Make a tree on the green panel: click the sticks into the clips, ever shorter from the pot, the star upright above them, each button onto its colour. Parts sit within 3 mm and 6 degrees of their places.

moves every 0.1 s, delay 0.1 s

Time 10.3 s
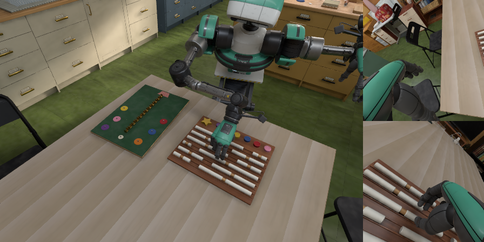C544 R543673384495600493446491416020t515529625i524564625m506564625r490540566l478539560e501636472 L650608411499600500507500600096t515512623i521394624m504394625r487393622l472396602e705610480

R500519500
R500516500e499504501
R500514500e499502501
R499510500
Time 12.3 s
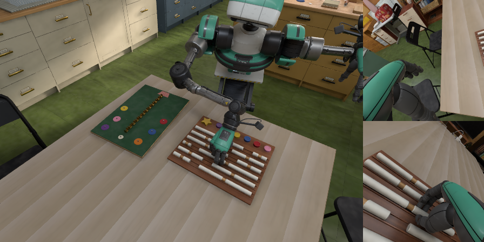C544 R542682384495600493446491416011t515534625i524559625m506559625r490540561l479539556e501639473 L650608411499600500507500600096t515512623i521394624m504394625r487393622l472396602e705610480

R498483504
R492480509501499499500r500501497l500500498
R483479518503499498500
R475481528504499498500i499493498l500501498
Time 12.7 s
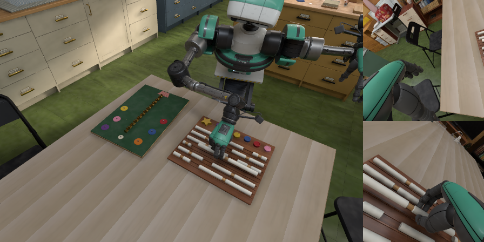C544 R540675387496600494447492416011t515534625i524559625m506559625r490540558l479539553e499637473 L650608411499600500507500600096t515512623i521394624m504394625r487393622l472396602e705610480

R470485537504499497500e463496524
R466487542505499497500r499501499
R465490545505499498500
R465492546505499498500l500501499
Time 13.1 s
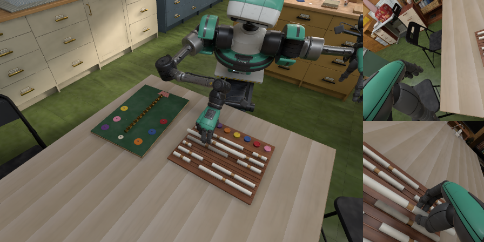C544 R528668403500600499448499415011t515534625i524559625m506559625r490541557l479540552e484636483 L650608411499600500507500600096t515512623i521394624m504394625r487393622l472396602e705610480

R465494546505499497500r500501499
R465495547506499497500e468491545
R465496547506499497500e470487548
R465496547505499497500
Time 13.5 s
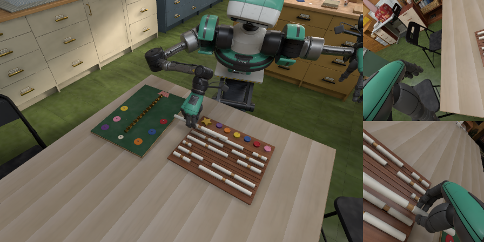C544 R513666422504600506449507414011t515534625i524559625m506559625r490542556l478541551e469634500 L650608411499600500507500600096t515512623i521394624m504394625r487393622l472396602e705610480

R465497546505499497500
R465497546505499498500
R466498547505499498500
R466499547505499497500
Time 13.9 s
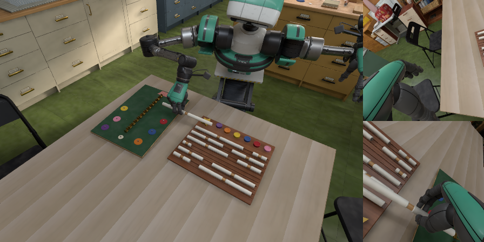C544 R499664442507599512451513414011t515534625i524559625m506559625r490542556l478541551e459627524 L650608411499600500507500600096t515512623i521394624m504394625r487393622l472396602e705610480

R466500547506499497500
R466501546505499497500
R466502546505499497500
R466502546505499497500e522467556
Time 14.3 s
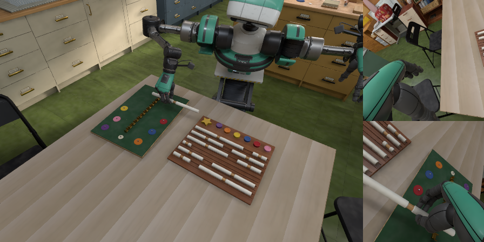C544 R485665462511598519453521414011t515534625i524559625m506559625r490542556l478541551e459612551 L650608411499600500507500600096t515512623i521394624m504394625r487393622l472396602e705610480

R467503546505499497500e525474549
R468505544504499497500
R472507539504500498500
R478508532504500498500
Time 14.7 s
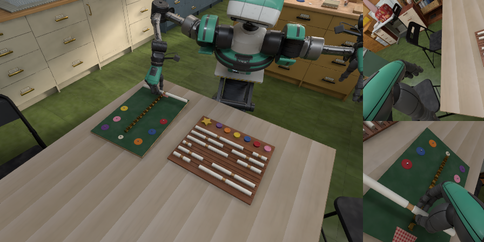C544 R471666482515596525455529415011t515534625i524559625m506559625r490542556l478541551e469600573 L650608411499600500507500600096t515512623i521394624m504394625r487393622l472396602e705610480

R484508523504499498500
R491508514
R496506507502500499500
R499502502501500500500
